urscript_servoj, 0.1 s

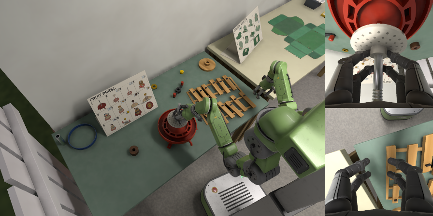R joints 14 13 2 100 118 153 14, 484 -291 53, 2 4 -100, 2 100 4, 40, tips 18 -28 147, 18 28 146, -18 28 146, -18 -28 146. L joints 4 -21 36 104 9 -105 -23, 503 329 141, 47 44 -77, -69 72 0, 30, tips 18 22 147, 18 -24 146, -18 -6 141, -18 5 141. Torso joints 737. Base. Camera -91 667 1220, 52 -22 -83, -39 -92 0
servoj([0.2522, 0.2345, 0.0362, 1.7410, 2.0668, 2.6646, 0.2358]) # right
rq_move(174) # right
set_thumb([0.018, -0.028, 0.147]) # right
set_index([0.018, 0.028, 0.146]) # right
set_middle([-0.018, 0.028, 0.146]) # right
set_ring([-0.018, -0.028, 0.146]) # right
servoj([0.0666, -0.3595, 0.6358, 1.8125, 0.1570, -1.8389, -0.3927]) # left
rq_move(195) # left
set_thumb([0.018, 0.022, 0.147]) # left
set_index([0.018, -0.024, 0.146]) # left
set_middle([-0.018, -0.006, 0.141]) # left
set_ring([-0.018, 0.005, 0.141]) # left
set_torso([0.737])
set_base([0.000, 0.000, 0.0000])

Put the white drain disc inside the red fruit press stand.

rq_move(173) # right
servoj([0.0670, -0.3674, 0.5704, 1.7809, 0.0946, -1.7075, -0.4094]) # left
rq_move(224) # left
set_thumb([0.018, 0.000, 0.138]) # left
set_index([0.017, 0.008, 0.133]) # left
set_middle([-0.018, 0.006, 0.135]) # left
set_ring([-0.018, -0.006, 0.135]) # left
